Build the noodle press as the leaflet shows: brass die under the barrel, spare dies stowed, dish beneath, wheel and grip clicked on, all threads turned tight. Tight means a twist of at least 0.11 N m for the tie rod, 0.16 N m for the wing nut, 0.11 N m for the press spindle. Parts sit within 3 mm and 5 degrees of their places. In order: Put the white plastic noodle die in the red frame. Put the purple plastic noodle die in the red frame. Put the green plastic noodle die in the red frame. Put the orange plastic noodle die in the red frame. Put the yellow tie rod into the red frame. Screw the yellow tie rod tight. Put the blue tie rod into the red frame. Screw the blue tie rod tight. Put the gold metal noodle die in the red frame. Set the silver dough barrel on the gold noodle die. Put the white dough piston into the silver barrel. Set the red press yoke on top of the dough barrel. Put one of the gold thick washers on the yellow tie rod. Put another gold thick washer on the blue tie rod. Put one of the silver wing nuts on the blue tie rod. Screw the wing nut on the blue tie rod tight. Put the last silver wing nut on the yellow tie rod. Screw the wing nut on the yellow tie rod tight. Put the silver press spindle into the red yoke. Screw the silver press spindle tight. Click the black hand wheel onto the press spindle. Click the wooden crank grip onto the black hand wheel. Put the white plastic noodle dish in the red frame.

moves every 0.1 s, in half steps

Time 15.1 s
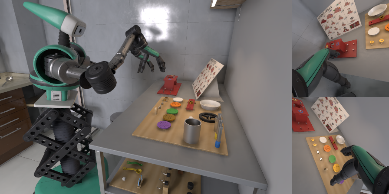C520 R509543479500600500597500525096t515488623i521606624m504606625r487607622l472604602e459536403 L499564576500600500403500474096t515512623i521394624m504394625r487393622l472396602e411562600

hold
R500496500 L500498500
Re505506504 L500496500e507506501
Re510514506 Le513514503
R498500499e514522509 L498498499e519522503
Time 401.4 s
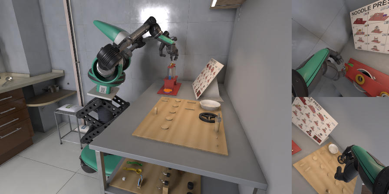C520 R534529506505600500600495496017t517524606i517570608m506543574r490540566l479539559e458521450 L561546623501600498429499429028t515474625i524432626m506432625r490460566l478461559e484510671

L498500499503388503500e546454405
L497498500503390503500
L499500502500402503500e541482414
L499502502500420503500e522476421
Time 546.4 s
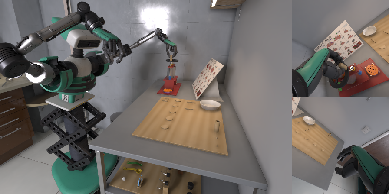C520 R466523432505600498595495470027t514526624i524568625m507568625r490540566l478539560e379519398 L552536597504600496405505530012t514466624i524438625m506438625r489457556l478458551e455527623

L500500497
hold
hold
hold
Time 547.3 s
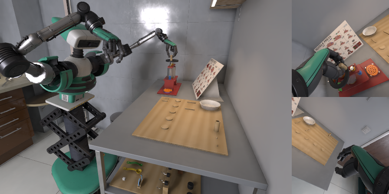C520 R466523432505600498595495470027t514526624i524568625m507568625r490540566l478539560e379519398 L552536596503600496405504530016t514468624i524437625m506437625r489457556l478458551e455527623

Lt500502500i500497500m500497500
Lt501505500i500496500m500496500r500501504l501501503
Lr500501503l500501503
Li499498500r500502506l501502506
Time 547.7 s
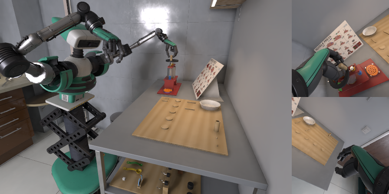C520 R466523432505600498595495470027t514526624i524568625m507568625r490540566l478539560e379519398 L552536596504600496405505530025t515472624i524433625m506433625r490458558l478459553e455527623

Lt500502500m501499500r500501504l500501503
Lr500500504l500500503
Lr500500502l500500502
L500494500r500500502
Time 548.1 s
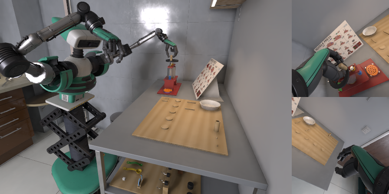C520 R466523432505600498595495470027t514526624i524568625m507568625r490540566l478539560e379519398 L552536596504600496405504530027t515474624i523432625m507432625r490459563l478460557e455527623

L501488498503500503500r500500502l501500501
L501482496505500504500l501500501
L501482496506500505500
L501486498r500501501l500501501
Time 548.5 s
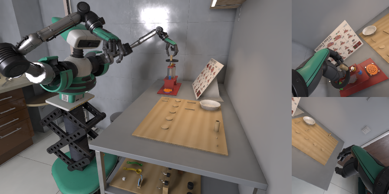C520 R466523432505600498595495470027t514526624i524568625m507568625r490540566l478539560e379519398 L552534596501600499405501530027t515474624i523432625m507432625r490459565l479460559e457525620

L501492498
hold
hold
Lt500496500i500505500m500505500l501500500
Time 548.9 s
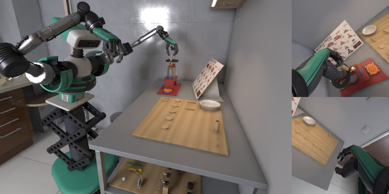C520 R466523432505600498595495470027t514526624i524568625m507568625r490540566l478539560e379519398 L552533596501600500405501530027t515474624i523432625m507432625r490460566l478461560e457524619

hold
Li500505500m500505500
Lt500497501i500505500m500505500
Li500505500m500505500
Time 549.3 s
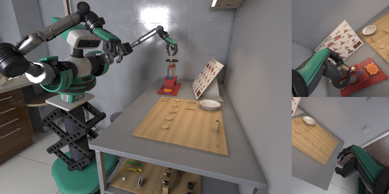C520 R466523432505600498595495470027t514526624i524568625m507568625r490540566l478539560e379519398 L552533596501600500405501530015t515469625i524439626m507439625r490460566l479461560e457524619

Lt500496500i500506500m500505500
Lt500494500i500506500m500505500
Lt500494500i500506500m500501500
Lt500498499m500502499
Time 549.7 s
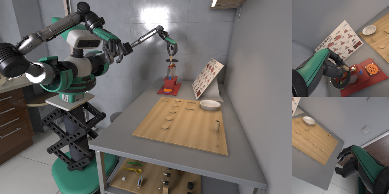C520 R466523432505600498595495470027t514526624i524568625m507568625r490540566l478539560e379519398 L552533596501600500405501530008t515466625i524446626m507441626r490460566l479461560e457524619

Lt501492497i499503498m499506497r500500499l500500499
L500504500t501490497i499504498m499508497r500500498
L499510502l500499498
L499514502i500501500m500508497r500499498
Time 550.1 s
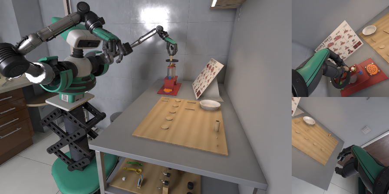C520 R466523432505600498595495470027t514526624i524568625m507568625r490540566l478539560e379519398 L552533596501600499405501530005t515465625i523449625m506441626r490460564l479461558e457524619

L500520503i500502500m500508498
L502526504
L500532503502500504500
L500532503
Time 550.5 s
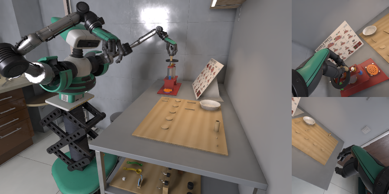C520 R465523432505600498595495470027t514526624i524568625m507568625r490540566l478539560e379519398 L552534595502600500405502530005t515465624i524449625m507440627r490459563l478460557e457525620

L502532504
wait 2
L503518505t500496499i500501500m500505499
L503508505t499500500i500499500m500501500
L505500504t500501500m500499500
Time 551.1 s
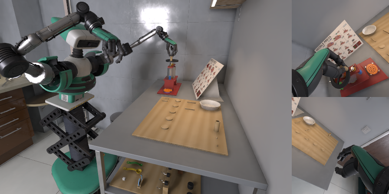C520 R465523432505600498595495470027t514526624i524568625m507568625r490540566l478539560e379519398 L552534595501600500405501531006t516465625i524449625m507440627r490459563l478460557e457525620

L502492504t500502500i500498500m500498500
L500492503t500502500i500497500m500497500
L499496502t499502500i500497500m500497500
L500508500t499507500i501486500m500494499r500500501l500500501
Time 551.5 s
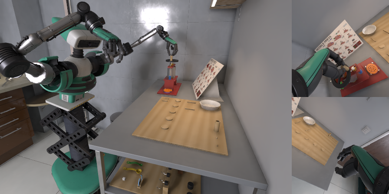C520 R466523432505600498595495470027t514526624i524568625m507568625r490540566l478539560e379519398 L552533596500600500405500530012t516468625i524446625m507437627r490459563l478460557e457524619

L500516500t499509499i500485500m500493498r500500502
L500522500t500506500m500495499
L500522500t500502500l500500501
L500514500m499500500r500501501
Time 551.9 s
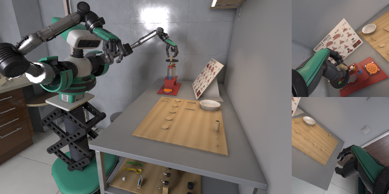C520 R466523432505600498595495470027t514526624i524568625m507568625r490540566l478539560e379519398 L552537596500600500405500530030t515476625i524431625m507430626r490459565l478460559e457526621

Lm500501500l501501501
hold
Lt500496500i500502501m500503500
Lt500491500i500507501m500508500
Lt500495500i500511500m500506500
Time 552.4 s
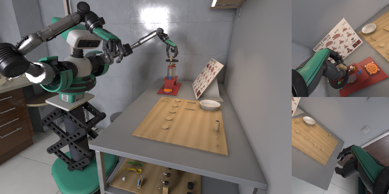C520 R466523432505600498595495470027t514526624i524568625m507568625r490540566l478539560e379519398 L552537596500600500405500530022t515471625i524434626m506434626r490460566l479461560e457527621

Lt500495500i500508500m500506500
Lt500497499i500502499m500501499
Lt501489497i499503498m500505498r500499498l500500499
Lt502481494i498507497m499508496r500500497l500500497
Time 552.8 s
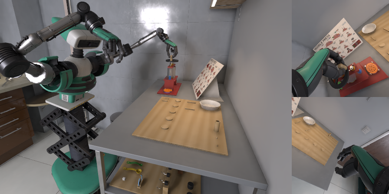C520 R466523432505600498595495470027t514526624i524568625m507568625r490540566l478539560e379519398 L552537596500600500405500530013t515468624i524441625m507439625r490460565l479461559e457527621

Lt502478491i498509496m499510495r500500497l501500497
Lt502479492r500500497
Lt502479492i499510497m500511495r500500497l501499497
Li499509497r500500497
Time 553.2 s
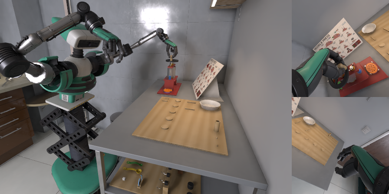C520 R466523432505600498595495470027t514526624i524568625m507568625r490540566l478539560e379519398 L552537596500600500405500530011t515467624i524443624m506439625r490460561l479460555e457527621

Lr500500497l500500498
Lt502478492r500499497l500500498
L500496500
L500492500
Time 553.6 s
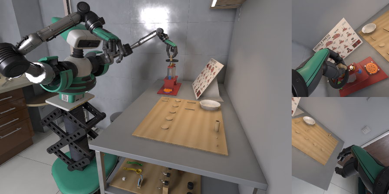C520 R466523432505600498595495470027t514526624i524568625m507568625r490540566l478539560e379519398 L552537596500600500405500530011t515467624i524443624m506439625r490459558l479460553e457527621

L500490500i498508497r500499498l500499499e497490497
L500490500
hold
L500490500r499499499l500499499
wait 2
